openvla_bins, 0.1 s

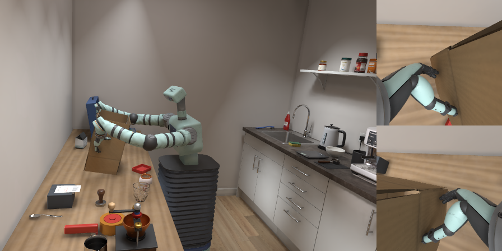R -613 42 1938, 65 64 -40, -70 71 1, 81, tips 9 -9 102, 18 90 104, 3 89 105. L -516 117 1661, 25 32 91, 67 -74 8, 81, tips 12 8 102, 18 -91 103, 4 -90 105. Base. Camera 733, 9 -97 -21

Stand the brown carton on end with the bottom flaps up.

132 135 130 131 133 119 227 127 128 128 128 128 128 128 128 128 131 135 129 133 132 117 223 128 128 128 128 128 128 128 128 128 128 128 128
